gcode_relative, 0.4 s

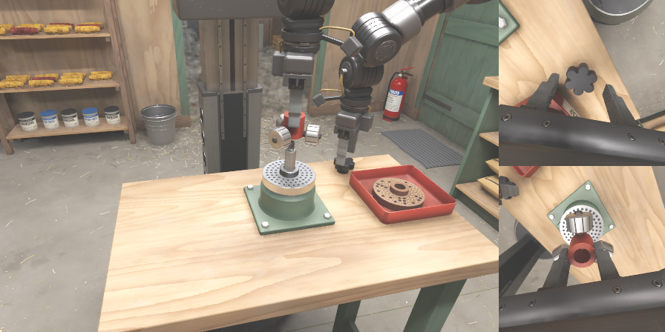R 486 -9 215, 0 0 -100, 90 -43 0, 37. L 384 186 50, 1 0 -100, -67 75 0, 68. Base. Camera 1030 -253 462, -82 24 -52, 27 96 1

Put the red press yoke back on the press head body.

T1 G91 G1 X0.6 Y-0.6 Z-38.2 A0.0 B0.0 C0.0 S0.1
T2 G91 G1 X-0.6 Y0.1 Z-26.9 A0.5 B0.0 C0.5 S67.8
